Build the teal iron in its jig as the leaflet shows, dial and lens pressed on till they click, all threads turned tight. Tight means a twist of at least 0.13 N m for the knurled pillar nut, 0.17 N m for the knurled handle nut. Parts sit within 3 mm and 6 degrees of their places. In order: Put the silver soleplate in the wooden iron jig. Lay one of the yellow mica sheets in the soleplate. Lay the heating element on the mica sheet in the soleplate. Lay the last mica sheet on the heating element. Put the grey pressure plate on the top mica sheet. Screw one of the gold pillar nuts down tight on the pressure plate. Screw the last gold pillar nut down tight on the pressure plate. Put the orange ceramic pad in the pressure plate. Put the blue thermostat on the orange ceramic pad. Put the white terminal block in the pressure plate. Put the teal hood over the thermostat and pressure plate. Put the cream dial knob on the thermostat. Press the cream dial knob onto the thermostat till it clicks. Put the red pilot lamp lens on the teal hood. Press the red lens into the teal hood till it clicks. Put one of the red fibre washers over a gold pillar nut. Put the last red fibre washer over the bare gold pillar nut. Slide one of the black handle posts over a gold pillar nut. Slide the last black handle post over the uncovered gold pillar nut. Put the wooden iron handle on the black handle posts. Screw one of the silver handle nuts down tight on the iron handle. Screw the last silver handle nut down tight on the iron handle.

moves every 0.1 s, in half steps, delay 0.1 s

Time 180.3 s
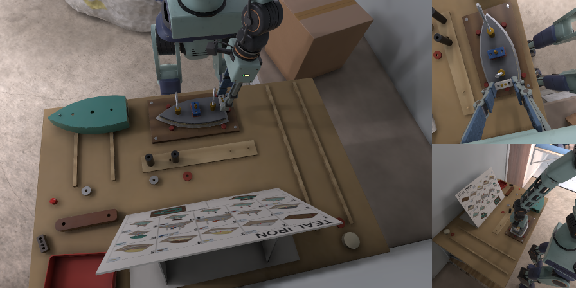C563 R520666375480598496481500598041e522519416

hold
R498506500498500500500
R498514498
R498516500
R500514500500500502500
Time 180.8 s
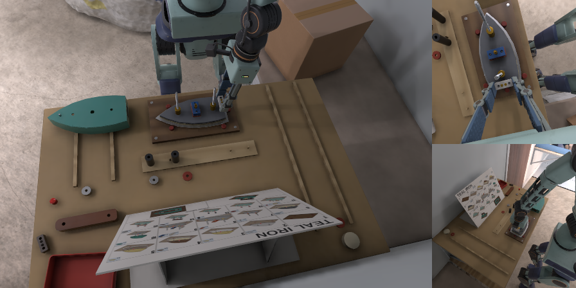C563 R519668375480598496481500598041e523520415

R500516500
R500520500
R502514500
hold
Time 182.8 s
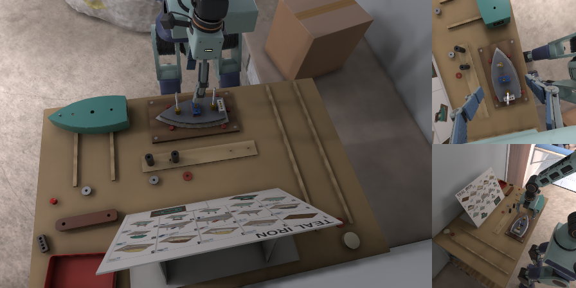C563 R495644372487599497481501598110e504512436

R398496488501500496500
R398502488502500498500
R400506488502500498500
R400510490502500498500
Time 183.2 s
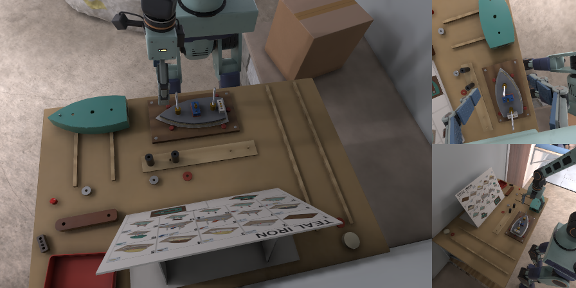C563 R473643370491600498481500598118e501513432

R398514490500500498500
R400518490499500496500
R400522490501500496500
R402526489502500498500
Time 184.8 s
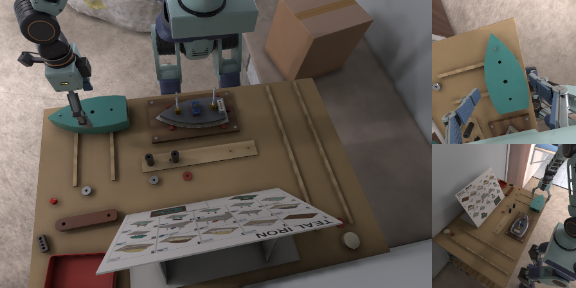C563 R424665364500600500481500598118e476532395

R498528502
R497556505
R497558505
R498540502
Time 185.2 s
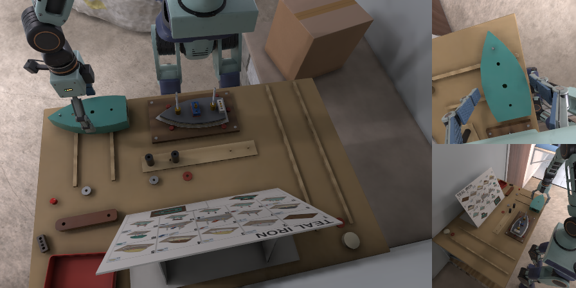C563 R423673365500600500481500598118e473535393

R500520502
R500508500
hold
hold
R500500500500498500480
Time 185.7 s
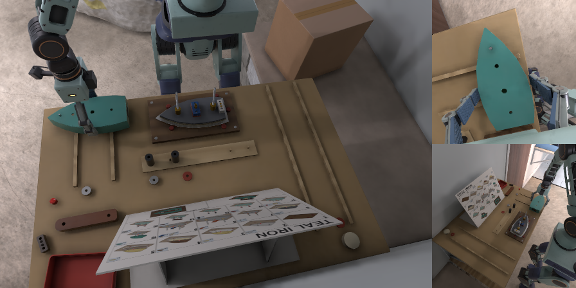C563 R423677365500600500481500598118e471538391

hold
R500500500500500500500
hold
hold
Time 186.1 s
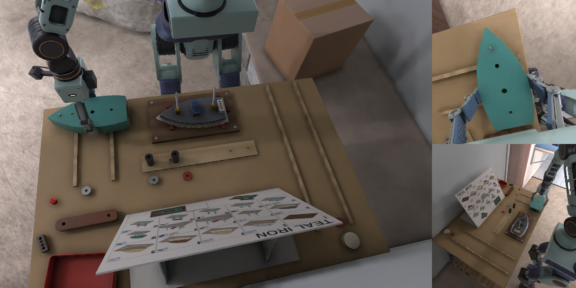C563 R423677365500600500480500598106e470538391

hold
R500494500
R500468500500500500490
R506440499
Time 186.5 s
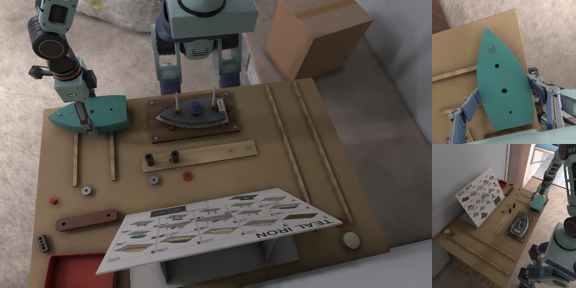C563 R423676365500600500480500598105e471537391

R529420502
R556414503
R576418505
R587430505
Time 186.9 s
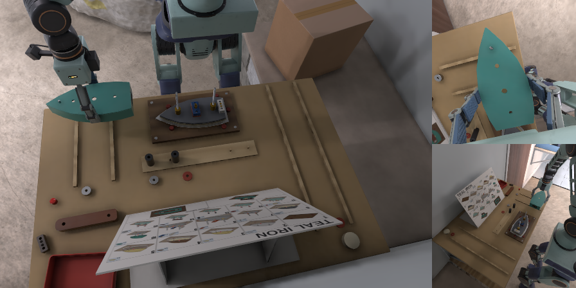C563 R432659365499600499480501598105e481528399

R593436504
R595438503
R595444503502502498500
R599448505
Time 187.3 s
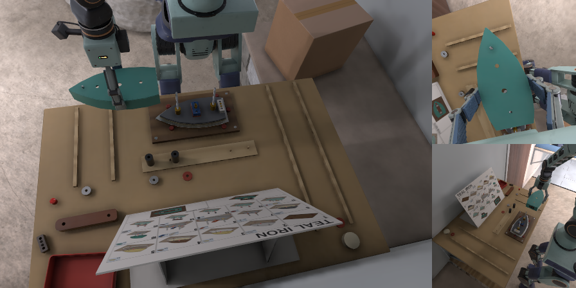C563 R452645366499600499481501598105e494517415

R603456506
R605466505
R593498504
R576526503
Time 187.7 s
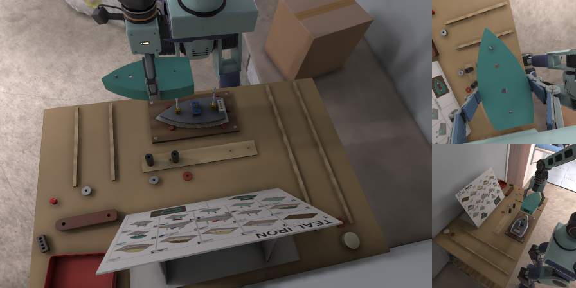C563 R474636368499600499481500598105e500513431

R545530501
R514516499
hold
hold
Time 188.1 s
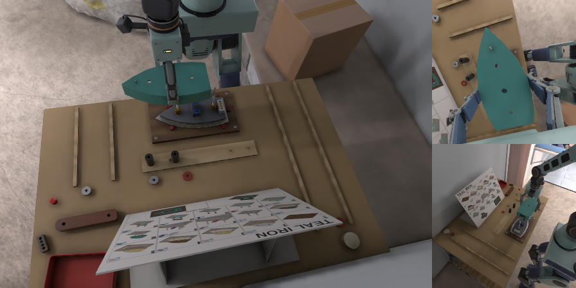C563 R482642368500600500481500598105e501513431

hold
R530504506
R557508511
R568510513
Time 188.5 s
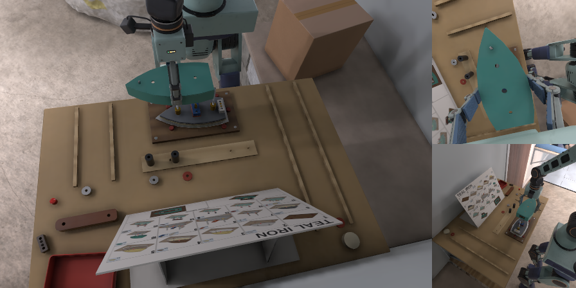C563 R486642369500600500482500598105e501513431

R562512512500498500500
R542524508
R524536505
R510538500
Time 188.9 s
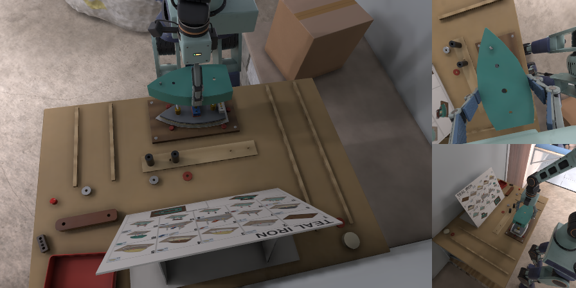C563 R497647371499600500481500598105e503513432

R502532500
R498524502
R498518500
R500520500
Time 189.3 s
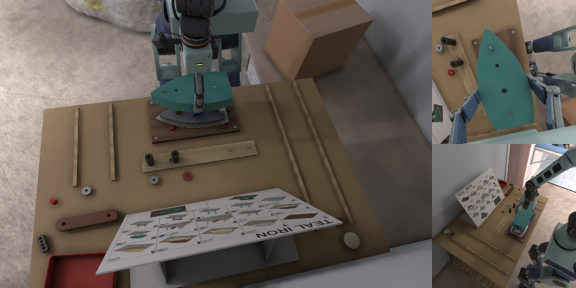C563 R498654371500600500481500598105e505514425

R500526500
R500536500
R500546498
R500552500
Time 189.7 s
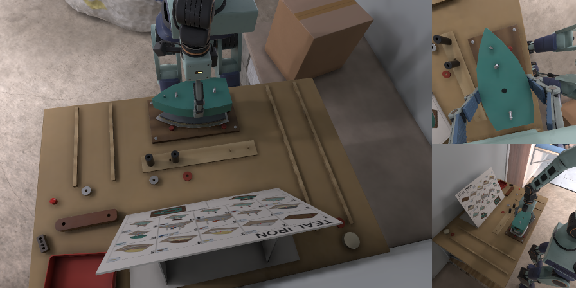C563 R498661371500600500481500598105e507516418

R500548500
R500538500
R500526500
R500510500
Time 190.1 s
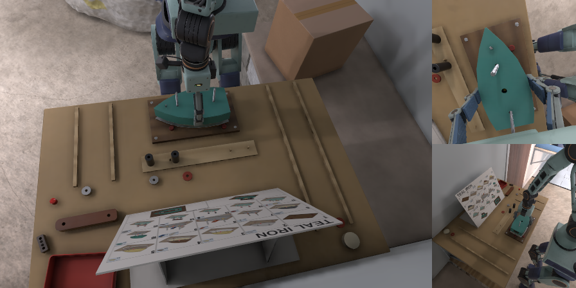C563 R498671371500600500481500598105e507521407

hold
hold
hold
R500502502
R500506502
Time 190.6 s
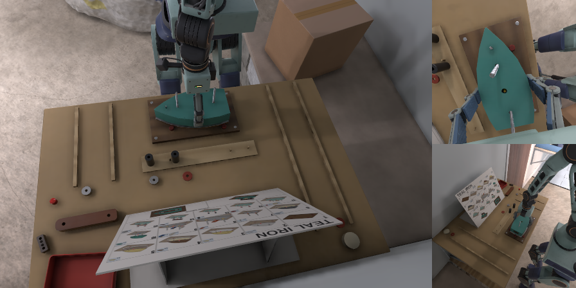C563 R498672371500600500481500598105e507521405

R500508500
R500506500
R500506500498500500500
R500506500
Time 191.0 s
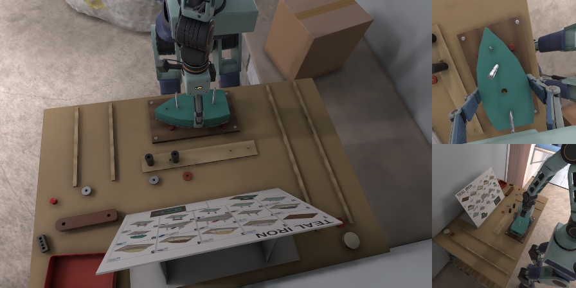C563 R498673371500600500481500598105e507522404

hold
hold
R500502500500500500512
hold
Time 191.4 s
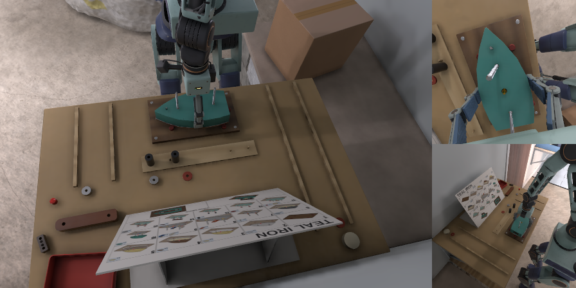C563 R498674371500600499481501598105e507523403

hold
hold
R500492500
R500460500
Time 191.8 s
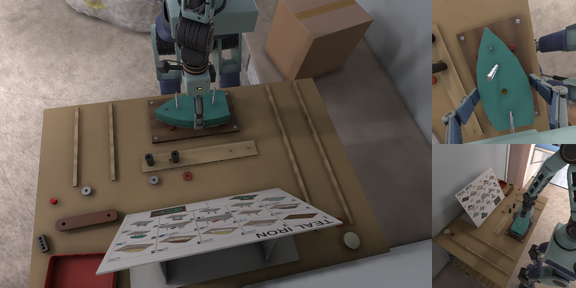C563 R498674371500600499481501598117e507523403

R504426499500496500500
R513406495498484498500
R527400484496470499500
R550414474496464499500
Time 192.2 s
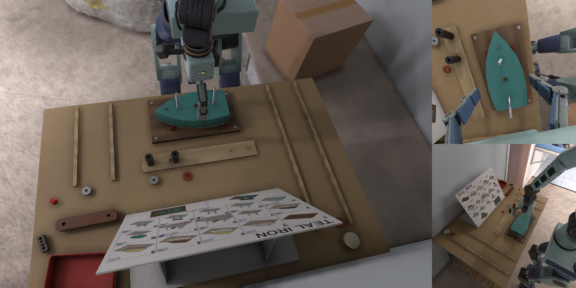C563 R500657370501600497472503596117e507516418

R570434463496464499500
R586452452494464499500
R592470449494464499500
R597484446494462499500
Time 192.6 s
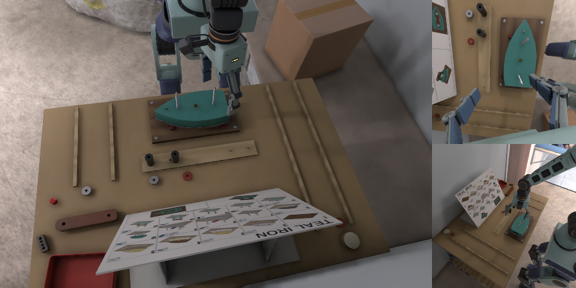C563 R516644361502600493447507585117e506513429

R597492444491464498500
R594500442491464498500
R592504441492464500460
R595510436492464500460
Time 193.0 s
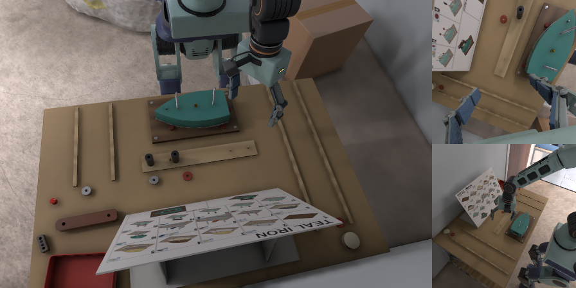C563 R537643349505599489426511566117e513516422

R591514437490464500460
R589518435490464500460
R585520434490464500461
R584524430490464502500
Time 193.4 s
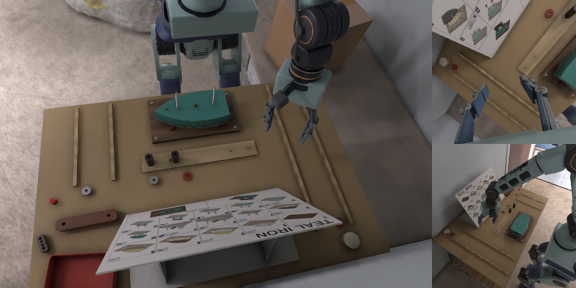C563 R558646335507599485410513542072e522522410

R582526429488464502500
R580528429488464502500
R575528428488464502500
R574532422488464502500
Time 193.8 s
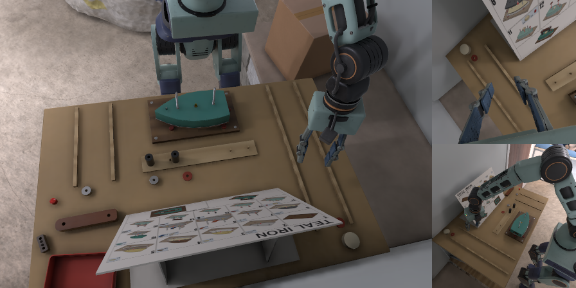C563 R576652320509598480402512515054e532532397

R569534419488466502500
R563536416489466504500
R560538412487464505500
R552540412487466505500
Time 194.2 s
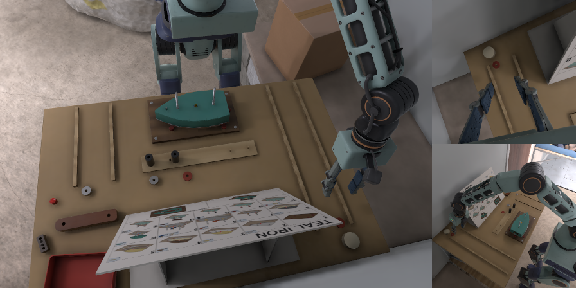C563 R592659302511596476401509487054e540548385

R547540407487466505500
R538540405487466505500
R527538409487468505500
R512528440491480504500
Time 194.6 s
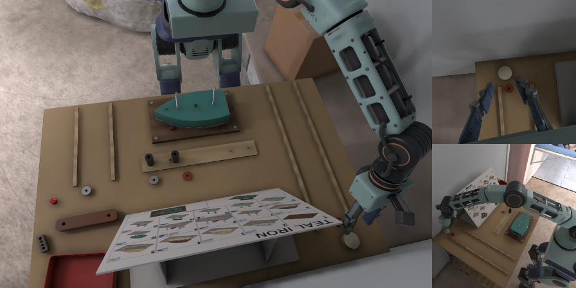C563 R602668283514595472408502462054e545571373

R502516477
R499506496
R498502498498500498500
hold
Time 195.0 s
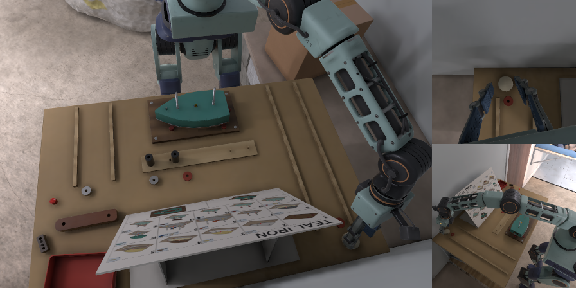C563 R603671278515594470410500456054e546583370

hold
R498522502
R498544502
R498546502
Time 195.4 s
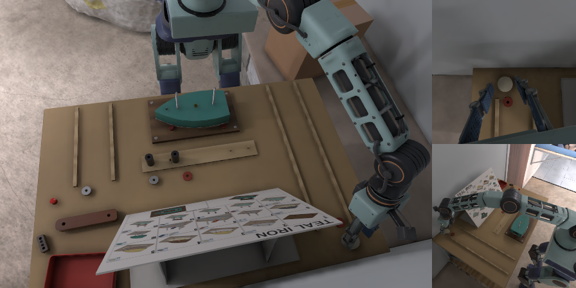C563 R603674278515594469410500456054e546582370

R500528500
R498514500
hold
R500500500
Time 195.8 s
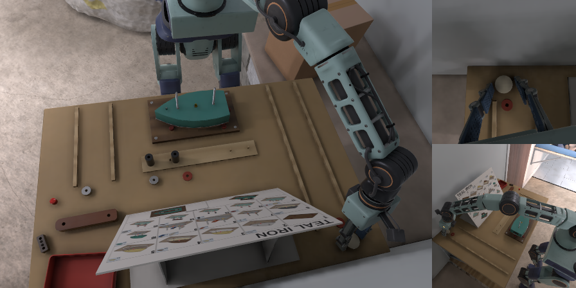C563 R602680278515594469410500456054e546586369

hold
R500500500500500500478
hold
hold
hold
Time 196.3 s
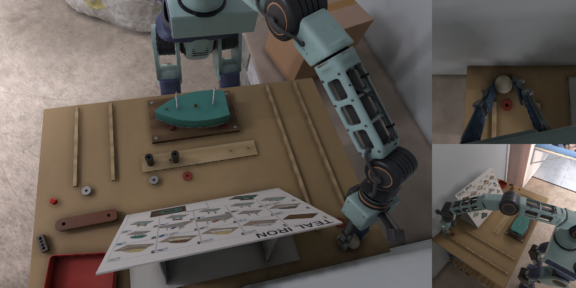C563 R602680278515594469410500456041e546586369

hold
hold
R500494500
R500468500
